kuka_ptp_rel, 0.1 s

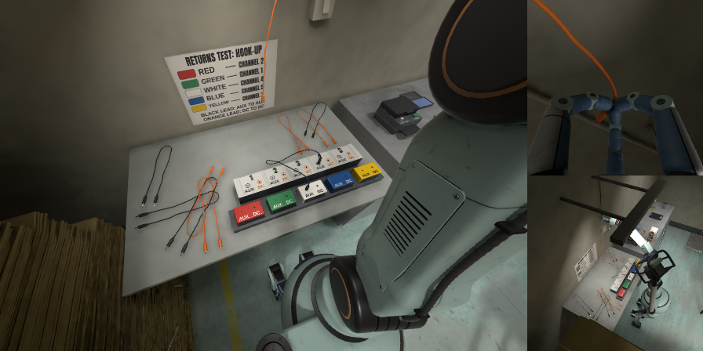R joints 14 6 54 46 22 -50, 646 -79 1654, 100 4 9, -10 17 98, 2, tips 0 -13 132, 8 3 132, -4 2 133. Torso joints 268. Base. Camera 39 189 1503, 51 -17 -85, -31 -95 0

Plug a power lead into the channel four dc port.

GRIP(0.4)
